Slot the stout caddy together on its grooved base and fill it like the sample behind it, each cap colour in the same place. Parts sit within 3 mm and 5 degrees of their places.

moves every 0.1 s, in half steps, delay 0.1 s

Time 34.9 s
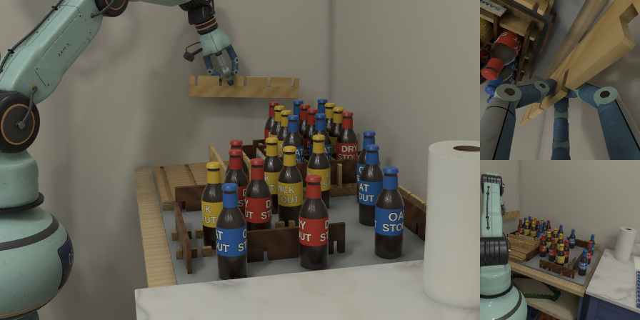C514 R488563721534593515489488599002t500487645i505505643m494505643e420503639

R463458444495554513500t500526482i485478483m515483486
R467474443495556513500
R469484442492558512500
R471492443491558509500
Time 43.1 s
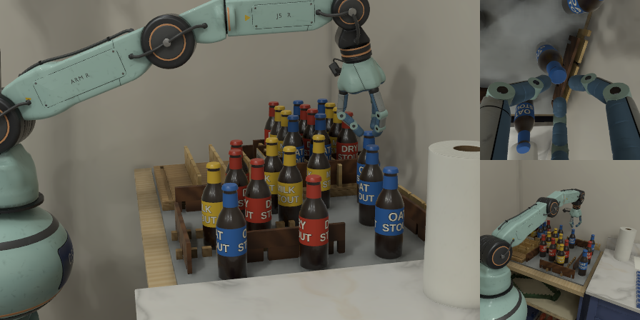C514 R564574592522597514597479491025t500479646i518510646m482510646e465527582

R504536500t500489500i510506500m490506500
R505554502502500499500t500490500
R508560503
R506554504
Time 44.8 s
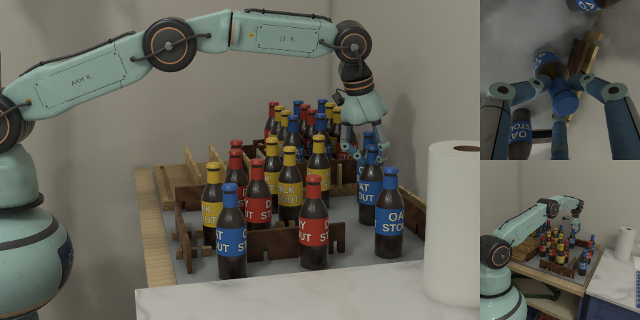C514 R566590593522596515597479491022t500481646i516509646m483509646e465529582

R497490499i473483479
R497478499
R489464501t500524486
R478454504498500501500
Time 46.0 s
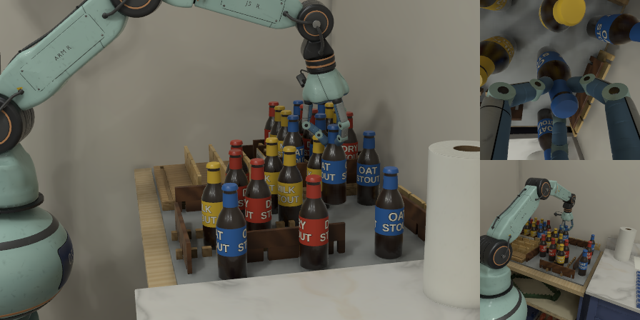C514 R546581599519598511598482491020t500482645i515509644m484509645e450503586

hold
hold
R499498498
hold
R499498498
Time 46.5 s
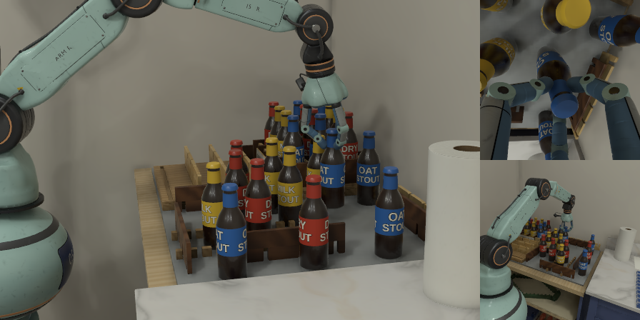C514 R546583599518598511598483491019t500482645i515509644m484509645e450503586

Ri470480475
hold
hold
R498510501
R496524502497500499500
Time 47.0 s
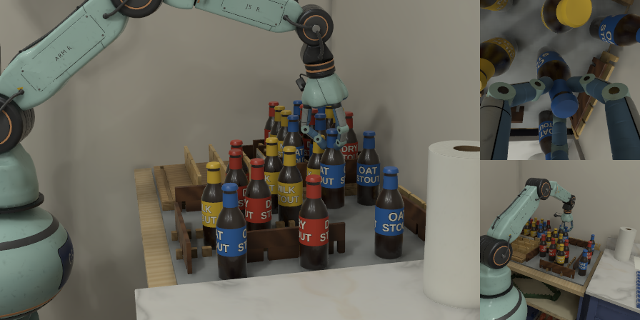C514 R546583599518598511598483491019t500482645i515509644m484509645e450503586

R496530502
R498524501
R500518500
R498514501
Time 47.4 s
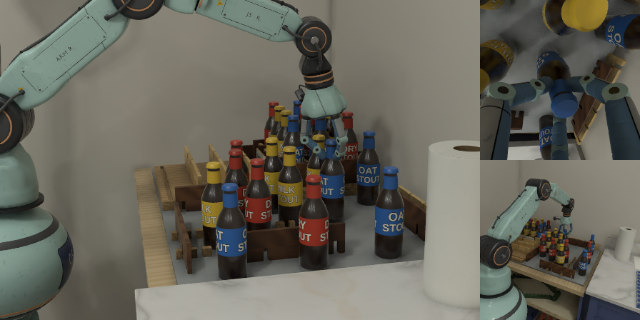C514 R546589600519598510598482492019t500482645i515509644m484509645e450504587

R498508501
hold
hold
R500502500t500515493i483489490m519489489
Rt500499500i499500500m501500500
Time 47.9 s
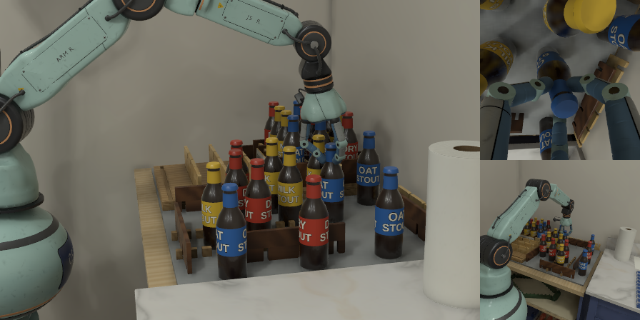C514 R545591600519598510598482492020t500482645i515509644m484509645e451504587

Rt500498500i502501500m498501500
R500502500t500496500i503502500m497502500
Rt500489500i509505500m491505500
Rt500487501i512506501m489507501
Rt500490501i509505502m490506501
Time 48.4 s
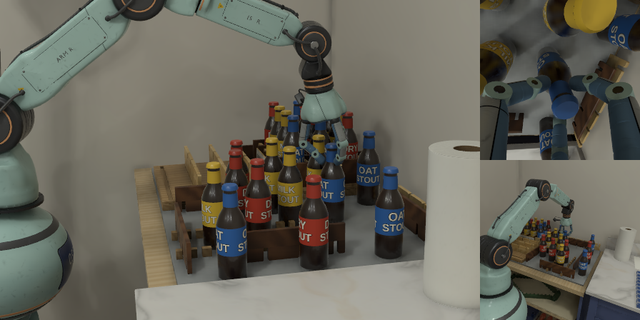C514 R545591600519598510598482492030t500477645i519511645m480511645e451505587

Rt500496501m495503501
Rm499501501
hold
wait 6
R501484502
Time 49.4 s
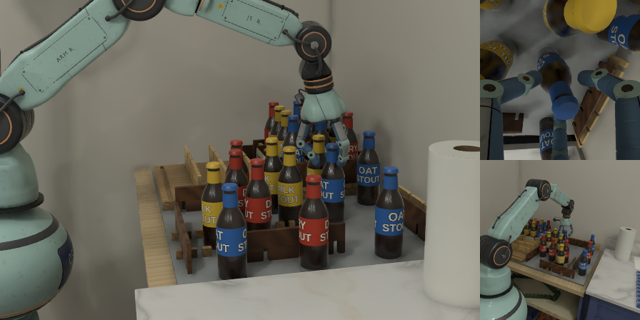C514 R545591600519598510598482492049t500467647i528516647m471517647e451505587

R501466502
R500444500
R501430497500502500500
R514426491503514501500
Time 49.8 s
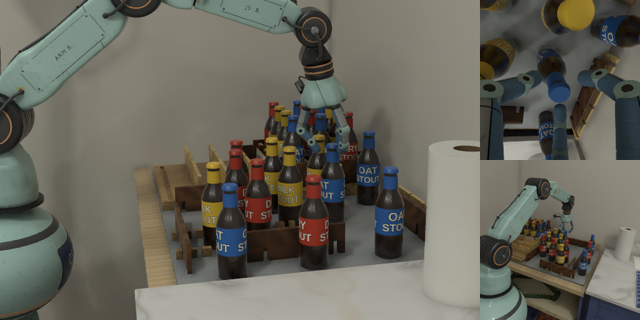C514 R546582600519598510598482491049t500467647i528516647m471517647e450503587

R526438484507532501500
R536472477512554501500
R543502473513570500500
R540522477516578501500
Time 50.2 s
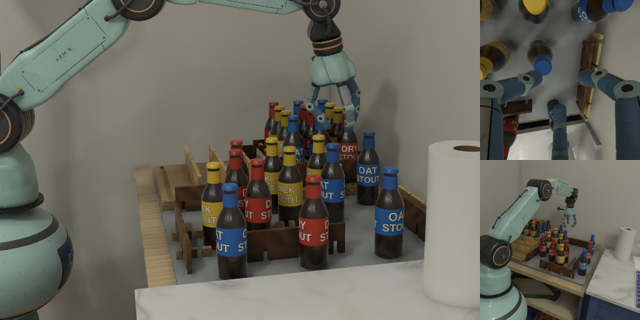C514 R552572596521597510591484462049t500467647i528516647m471517647e451505585

R533528480518578501500
R529530482520578500500
R527530483520580500500
R525528486520578500500
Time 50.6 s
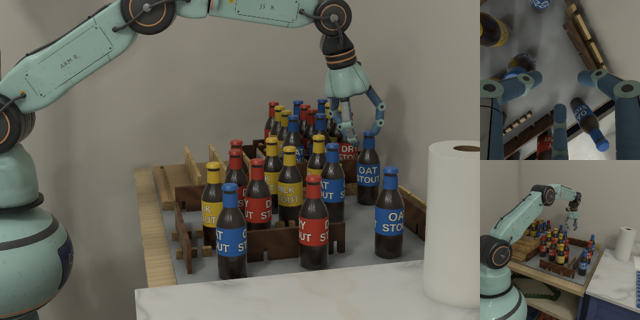C514 R559578592526596510554495416049t500467647i528516647m471517647e456511583

R523528487522576499500
R522530485523578498500
R522530485524578500500
R523530487524576500500
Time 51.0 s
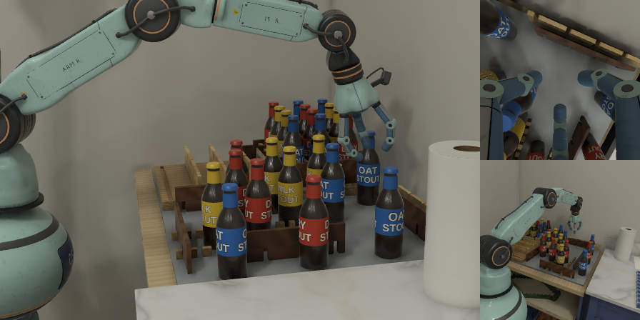C514 R564584589532594510498511401049t500467647i528516647m471517647e458514582

R525530486526576499500
R525532486526576499500
R525532486529576500500
R525536488529576500500
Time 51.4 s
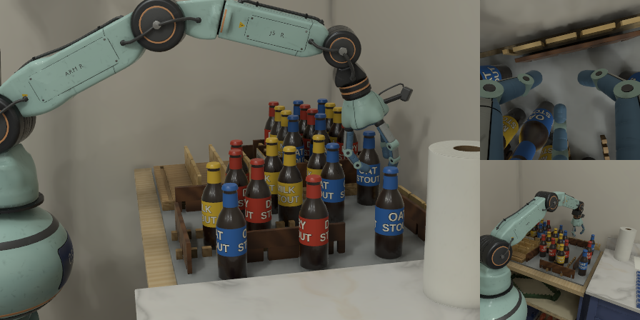C514 R570591586536593509445529421049t500467647i528516647m471517647e461519581

R527538487529574500500
R531542486528572498500
R531544486526564499500
R526540490519542498500
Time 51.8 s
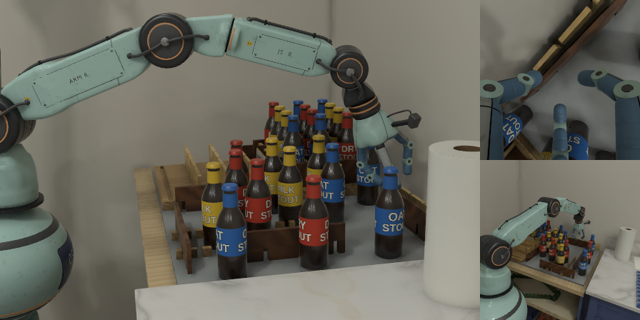C514 R576599583541591508415541468049t500467647i528516647m471517647e464526579

R520534495510520498500
R510518498504508498500
R503506501500502500500
R500500500
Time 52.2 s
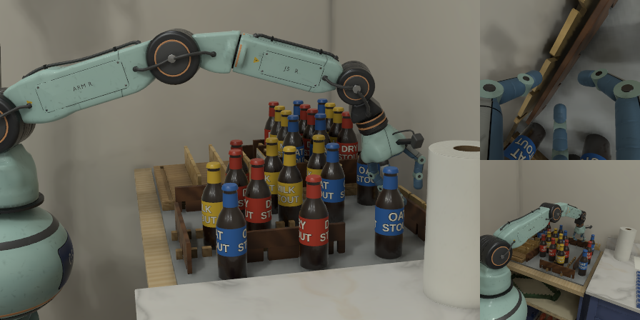C514 R580605582543590508411543484049t500467647i528516647m471517647e467534579

hold
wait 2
Rt500512500i490494500m511494500
Rt500508498i490494497m511494497
Rt500503500i497498500m504498500
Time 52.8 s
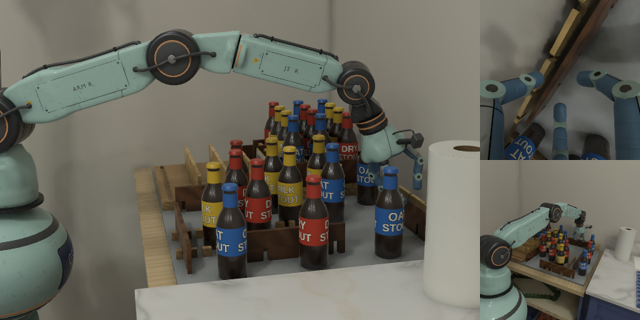C514 R580605582542590508411543484040t500473647i524514647m475514647e467534579

Rt500504500i496498500m504498500
Rt500510497i488493495m512493495
Rt500503500i497499500m503498500
Rt500508497i489494495m511493495
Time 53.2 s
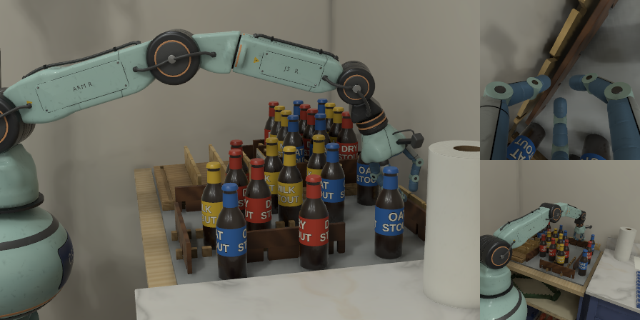C514 R580605582542590508411543484020t500481645i515509644m485509644e467534579

Rt500515493i482490489m519489488
Rt500502500i498499500m502498500
Rt500493504i509505505m490506505
R502506499
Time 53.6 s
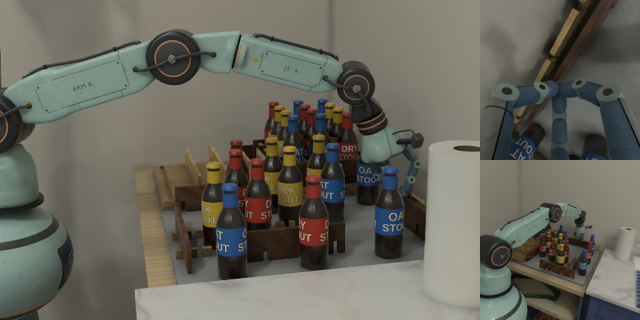C514 R580605582542590508411543484003t500488643i508504641m493503641e467534579

R504516500i508505504
R507522501
R509518500
R507516501
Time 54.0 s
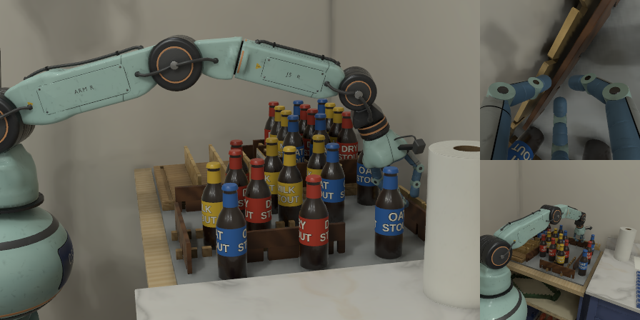C514 R581608582542590508411543484025t500479647i518510646m482510646e468537579

R505512502
R503508501
hold
hold
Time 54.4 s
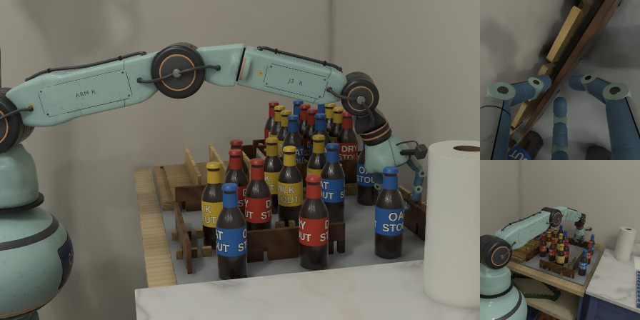C514 R582611582542590508411543484025t500479647i518510647m482511646e469541579

hold
R497506499
R493514499
R491520500
R490520498
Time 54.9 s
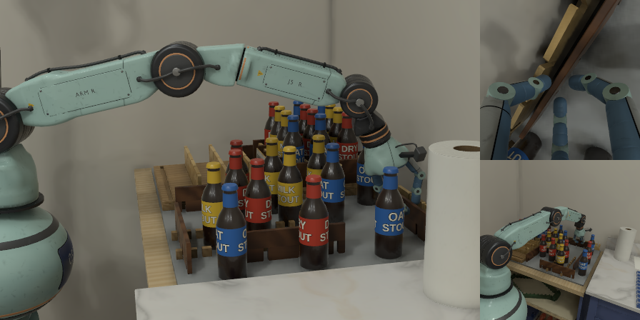C514 R581612582542590508411543484025t500479647i518510647m482511646e469540579

R495512498
hold
hold
Rt500506500i496497500m504497500
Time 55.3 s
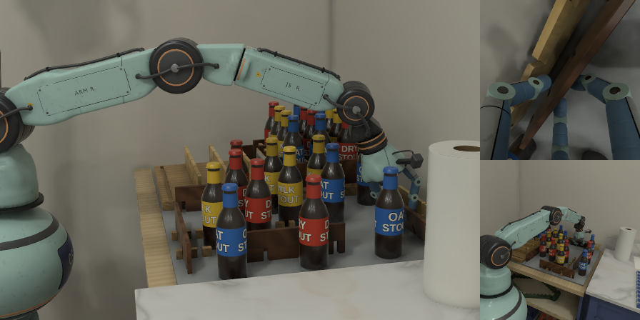C514 R580615582542590508411543484025t500479647i518510647m482511646e469539579

Rm508495500
Rt500506500i496497500m506496500
Rt500506500i495497500m504497500
Rt500501500i495498500m503498500
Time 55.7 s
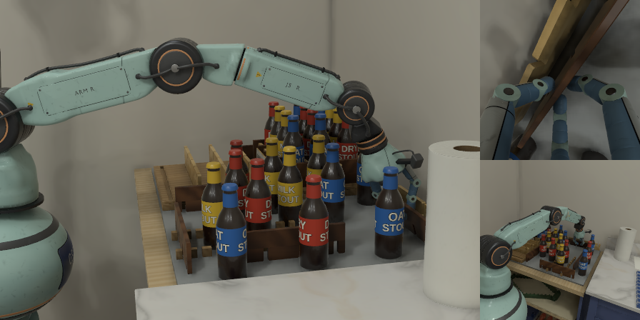C514 R580615582542590508411543484015t500485647i514508647m487507647e469539579

Rt500506497i494497497m507496497
Rt500515491i483490488m519489488
Rt500521487i477486482m524485481
R500498500t500518489i484488487m517487486
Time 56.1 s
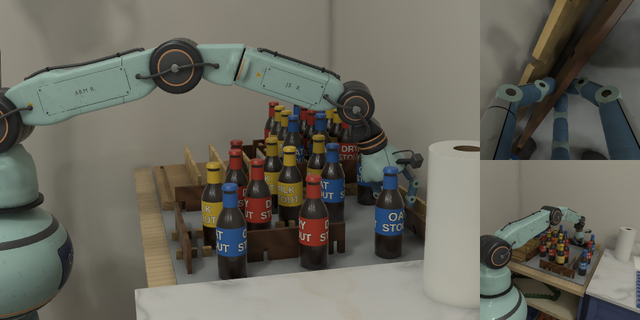C514 R580615582542590508411543484006t500487646i508507645m493506645e469539579

R496490500t500518490i485488488m516487487
R490478498t500519490i484488487m517487486
R483466497t500519489i483487486m518486485
R479456497i483487487
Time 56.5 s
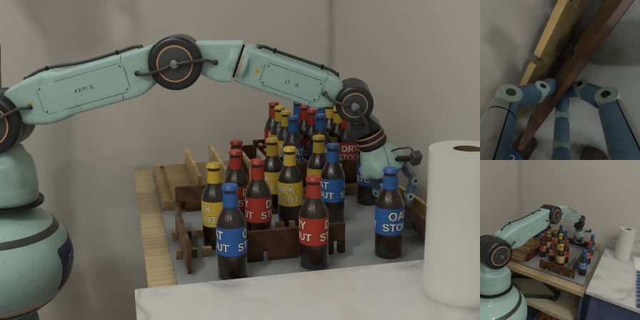C514 R579613581542590508411543484003t500488646i506506643m495506644e468536579

R474444497m518486486
R473438495
R476446496t500518490i484488488
R481462498m517487487
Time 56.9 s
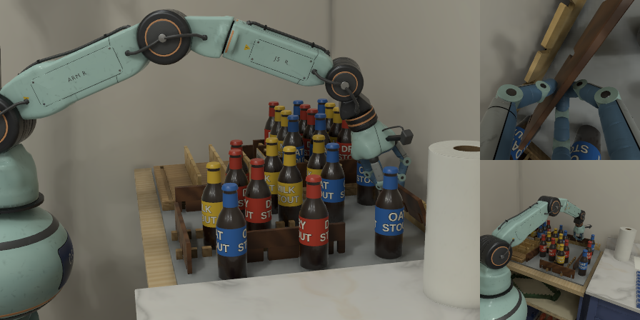C514 R574601580543590508411543484003t500488646i506506643m495506644e463523578

R491480500i485488488m516487487
Rt500517490
Rt500517491i485489489
R500500500m515488488
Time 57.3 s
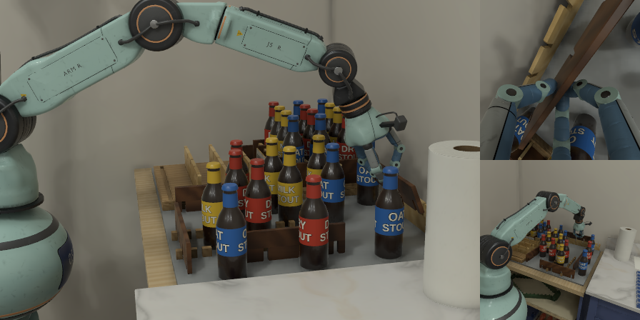C514 R571596580543590508411543484003t500488646i506506644m495506644e460518578

R497498499i486489489
R493484499
R486468498t500516491i486489490
R476446496m514488489
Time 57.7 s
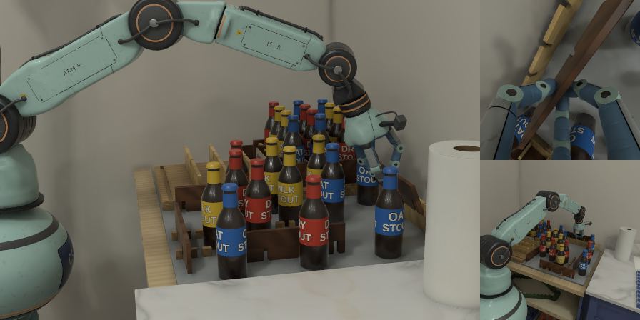C514 R571595580542590508411543484003t500488646i506507644m495506644e460517578

R467428500i487489490
R456412518496492502500
R448406544493484503500m514489489
R449418575487476506500t500515492i487490491
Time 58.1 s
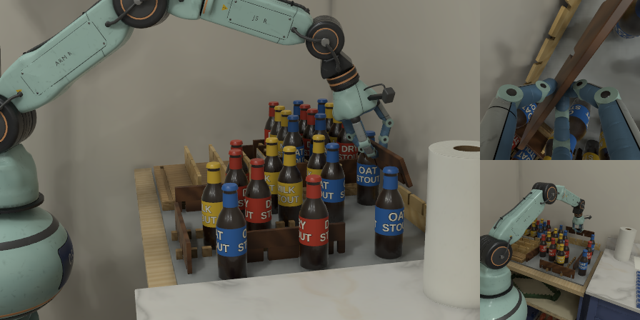C514 R563580581542590508412543482003t500488646i506506644m495506644e452506579

R453436597485468509500
R459454612483462510500
R463464619483458510500m513489490
R458470619482452513500i488490491
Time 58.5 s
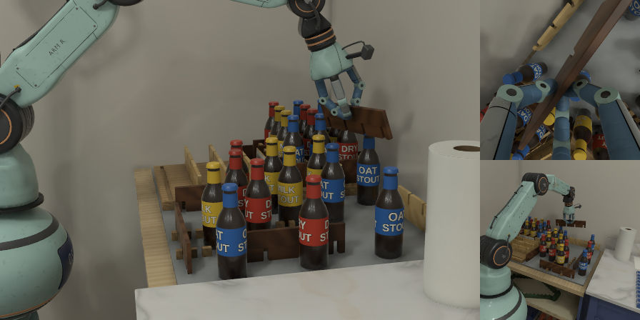C514 R553566600536593507417536458003t500488646i506507644m495506644e444497587

R450470616482450513500
R441470609484448512500
R430470601486446513500
R419468591486446513500
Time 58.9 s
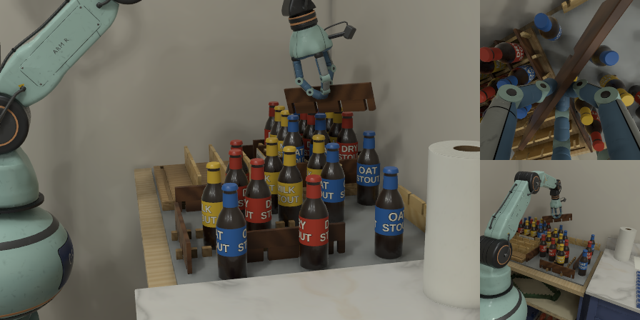C514 R541559625526596505436521426003t500488646i506506644m495506644e442497598

R407468581486446513500
R397470568489446514500
R392470557492448515500
R386472549493452514500
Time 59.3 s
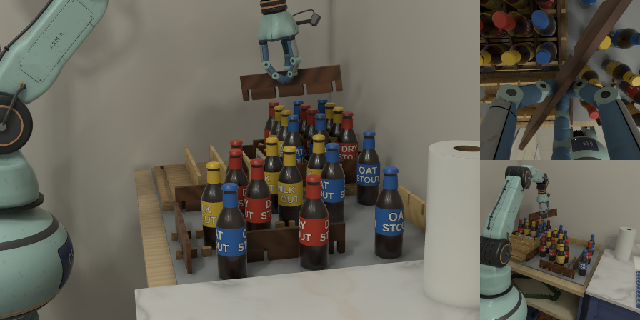C514 R521553643515599503470507405003t500488646i506506644m495506644e433491604

R383476548495454513500
R384486550495458513500
R388496554497462512500
R397508559498472510500
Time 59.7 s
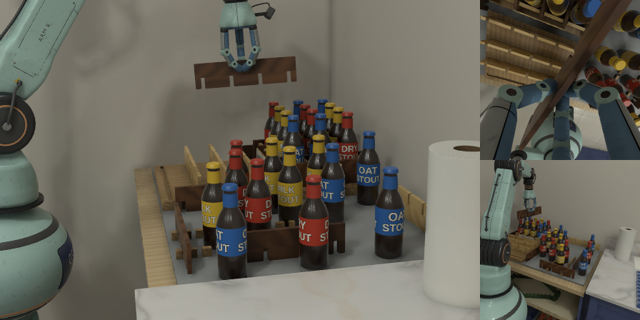C514 R496548653506600501504501400003t500488646i506506644m495506644e420483605

R411516559499480507500
R436520547
R463516530502498504500
R493502503
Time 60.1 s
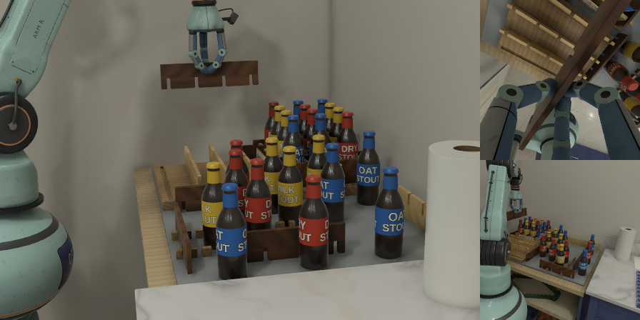C514 R476551665501600500520500402003t500488646i506506644m495506644e412480607

R517490475
R539482447
R556484426
R567496412502500499500
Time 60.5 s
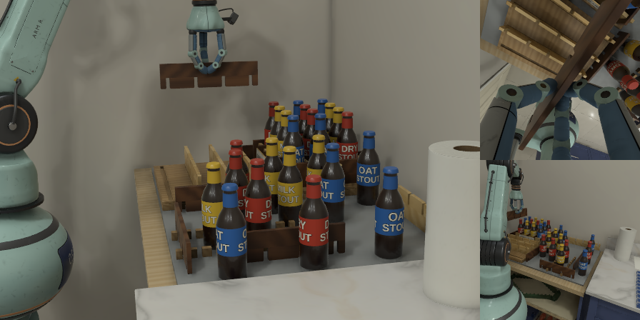C514 R479549661500600501520501402003t500488646i506506644m495506644e412479605

R573508402
R574520399499500498500
R573528402499500498500
R572530405501500497500
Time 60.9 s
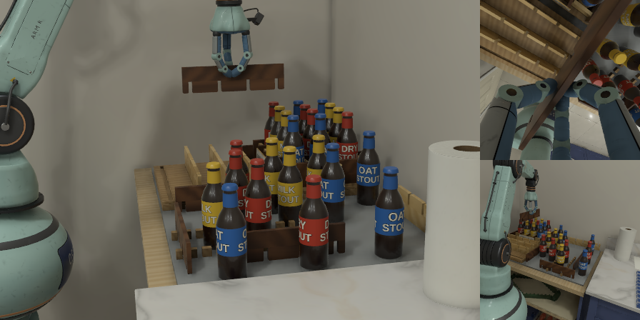C514 R494551640500600502520502402003t500488646i506506644m495506644e418480599

R573532402
R573532402501500497500
R572532405
R572530403500500496500
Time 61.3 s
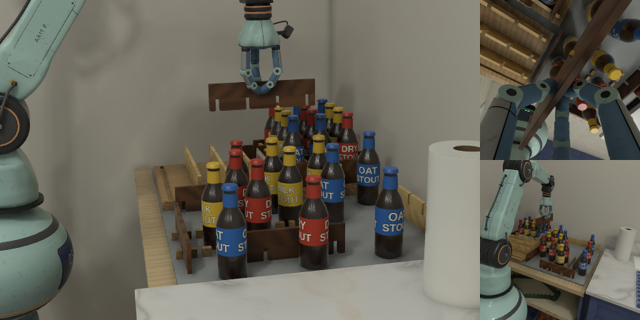C514 R511558619501600503520503402003t500488646i506506644m495506644e427484594

R572530403
R572532403501500497500
R572532405501500497500
R572532405
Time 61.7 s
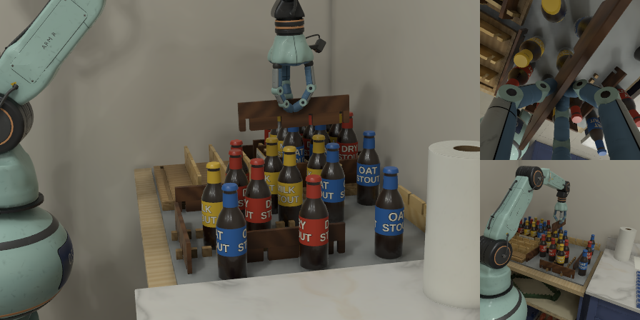C514 R527564598503600504520504402003t500488646i506506644m495506644e439492587

R571536405501500497500
R563552413
R552568427
R534588455
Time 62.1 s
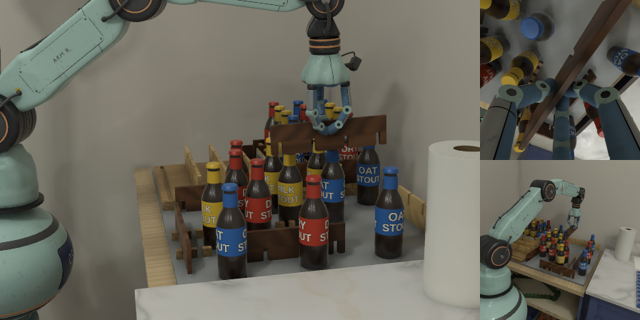C514 R542573578504600505520504402003t500488646i506506644m495506644e453507578

R519604478
R506604493
R500594500
R498570501501500497500
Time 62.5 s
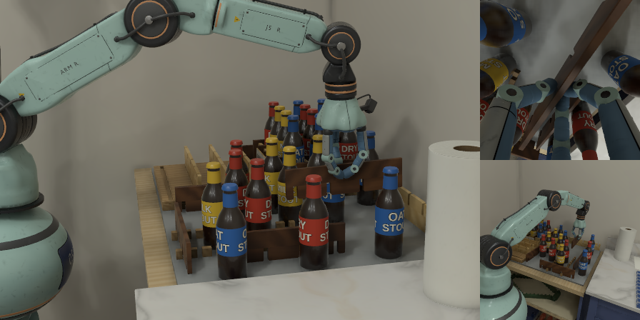C514 R547594572504600505520504402003t500488646i506506644m495506644e459517575

R498548501
R498524501
R500508500
hold
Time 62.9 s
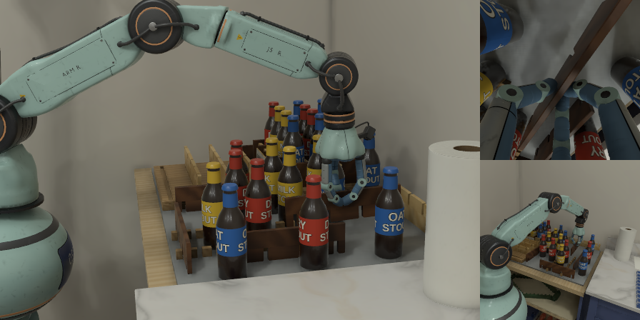C514 R547606572505600506520504402003t500488646i506506644m495506644e461519575

hold
R500512500
R500524500
R500528500500502500500
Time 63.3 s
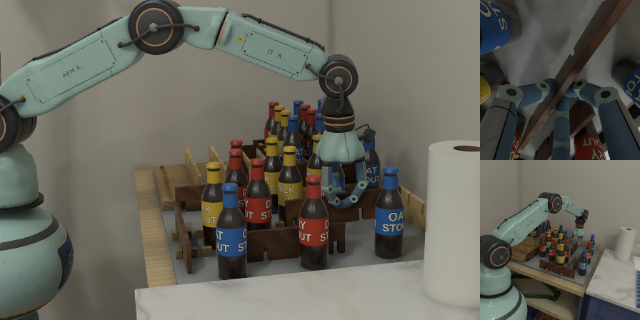C514 R547607572505600505520504402003t500488646i506506644m495506644e461520575

R502524499
R502520499
R500516500
R500508500
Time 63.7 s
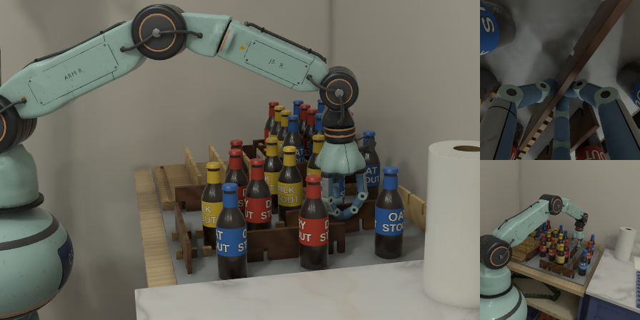C514 R547613571505600505519504402003t500488646i506506644m495506644e462522575

hold
hold
Rt500511495i491492494m510492493
Rt500504498i497497498m504497498
Rt500499500i501501500m499501500
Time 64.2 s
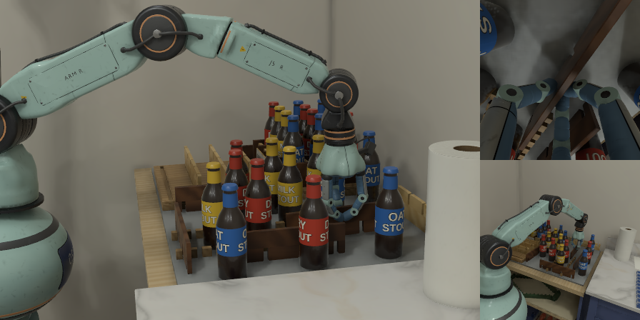C514 R547613571505600505519504402003t500488646i506506644m495506644e462522575

Rt500497500i503502500m497502500
Rt500496500i504502500m496502500
Rt500493499i507502501m491503501
Rt500494500i508502502m491502502
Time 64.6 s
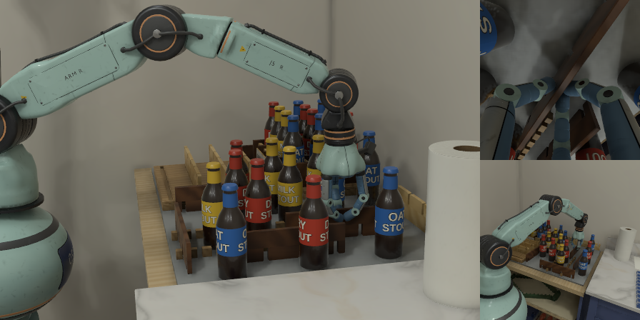C514 R547613571505600505519504402010t500484647i509508644m492508645e462522575

Rt500497500i507502502m492502502
hold
hold
R500486500
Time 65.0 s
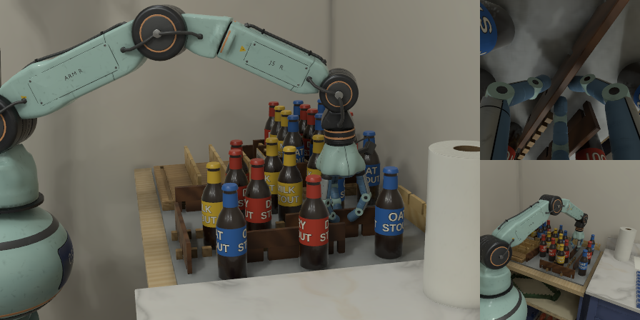C514 R547613571505600505519504402024t500479646i517510646m483510647e462522575

R501468502500502500500m499500500
R513456505501514497500i501500500
R531458510504530494500
R545468516508550488500
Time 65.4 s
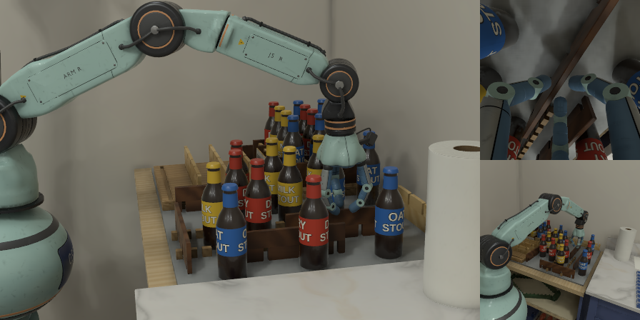C514 R548607572506600506515505401025t500479647i517511646m482511647e461521575

R553480519510568484500
R553488519514576482500
R550494518516576482500
R548496517520576482500
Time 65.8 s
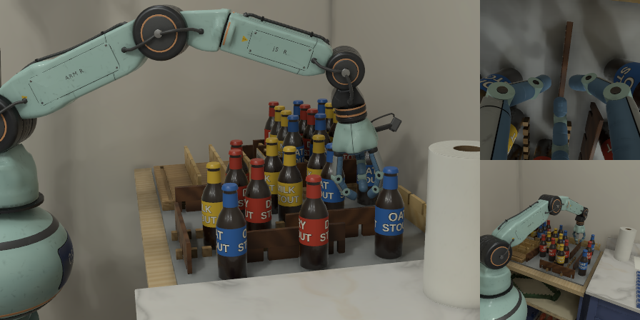C514 R559602576519598507470513405025t500479647i518511646m482511647e462523576

R547498516524576480500
R550500517526574481500
R552502518529572482500
R555510519532566483500
